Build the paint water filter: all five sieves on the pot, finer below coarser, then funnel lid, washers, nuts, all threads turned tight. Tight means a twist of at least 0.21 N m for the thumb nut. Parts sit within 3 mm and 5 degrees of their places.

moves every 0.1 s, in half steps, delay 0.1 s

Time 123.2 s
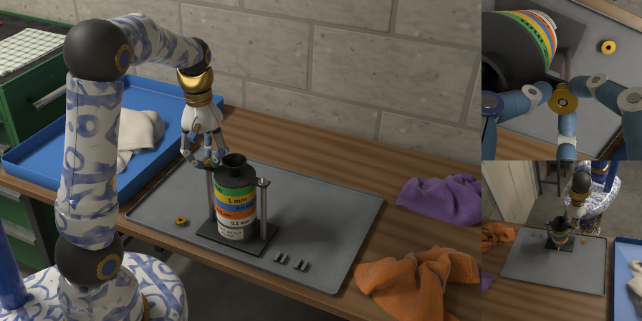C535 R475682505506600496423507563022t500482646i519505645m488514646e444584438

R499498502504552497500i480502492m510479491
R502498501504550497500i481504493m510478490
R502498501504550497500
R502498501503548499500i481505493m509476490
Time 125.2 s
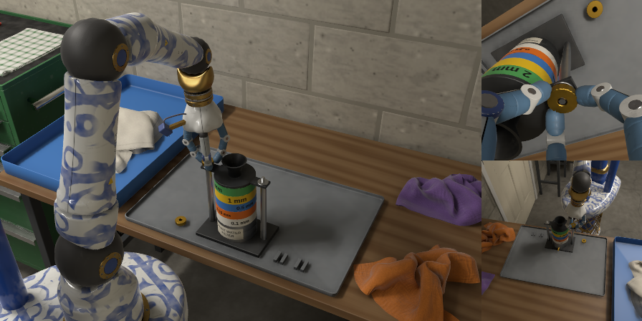C535 R475682505506600496492504600022t500481647i514514646m482503645e443584439

R497500501500494500500t500499500i501501500m498499500
Rt500498500i501501500m498500500
R498500499500498500500t500498499i502501500m498501499
Rt500495499i505501500m496504499
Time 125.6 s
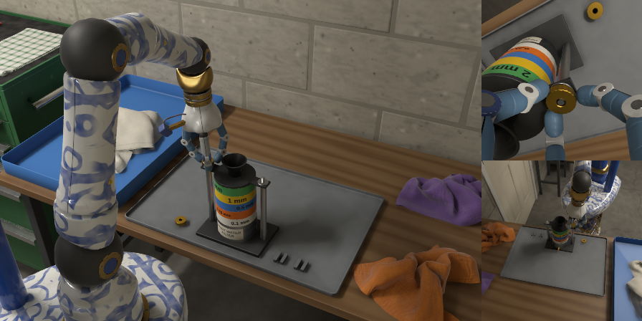C535 R474682505506600497489504599027t500478647i515515646m479503646e443584439

Ri505499501m497507501
Rt500497500i505498500m499508501
R502496501i504498500m500506501
R500478500
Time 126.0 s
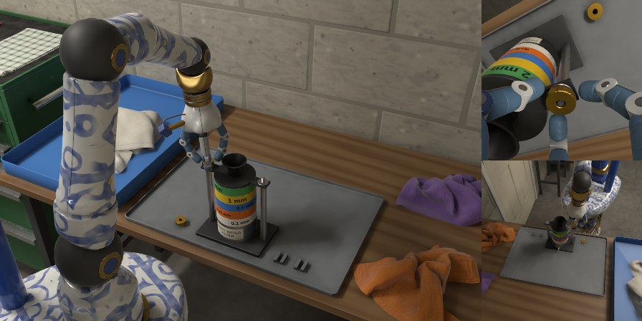C535 R474682505506600497489504599035t500474646i520514646m477510646e443584438

R494462499502498501500
R473458499501498503500
R451466502501496503500
R429488504501494503500
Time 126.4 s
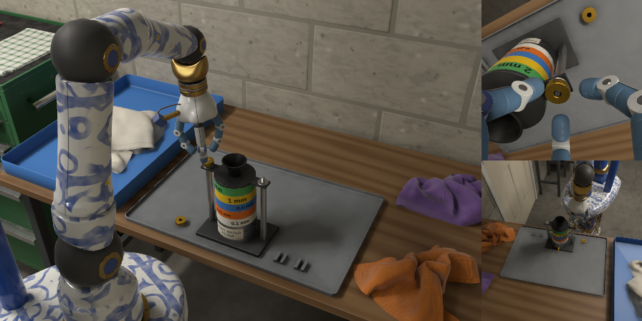C535 R471675505505600497488503599036t500474646i522514646m477512646e440583436

R418514503500492504500
R428546502500492504500m500501500
R446572502502492505500
R470592501502490505500
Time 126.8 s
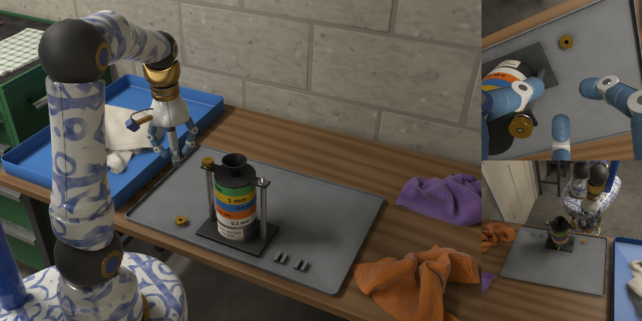C535 R455680505503600498482503598036t500474646i522514646m477513646e437583434

R489602499502490505500
R501606498503490504500
R508602498504492502500
R511594497502492501500
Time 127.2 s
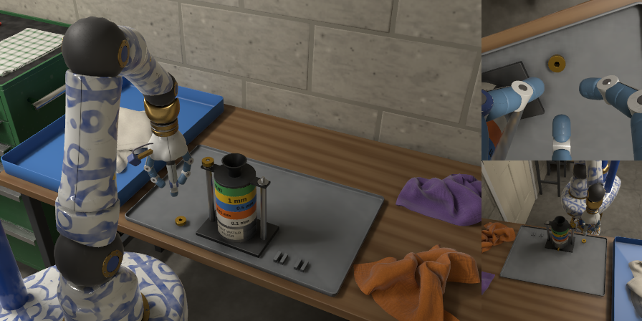C535 R453702505500600499475501597037t500474646i522514646m477513646e442586443

R511584497500494500500
R508564498
R505544498
R503522499
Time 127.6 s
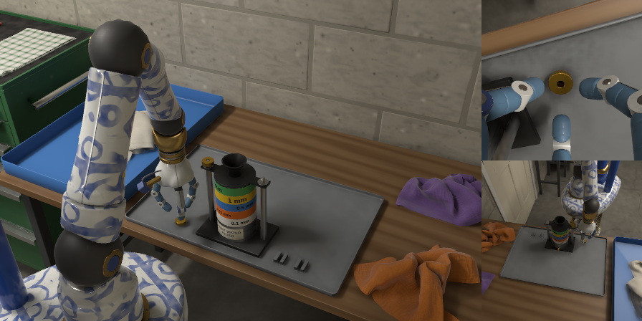C535 R455718505500600499471501596037t500474646i522514646m477513646e448591454

hold
hold
hold
hold
R502508501
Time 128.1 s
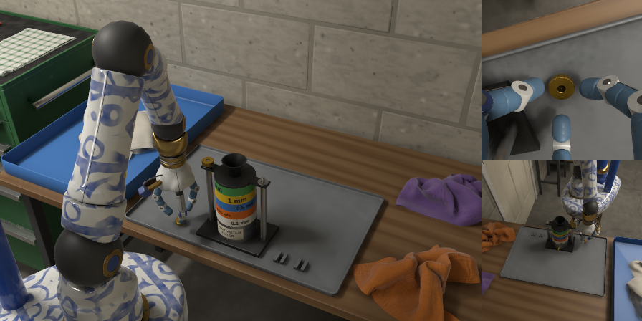C535 R455720505500600499471501596037t500474646i522514646m477513646e449592456

R502516501
R502518501
R501516498
R501512498
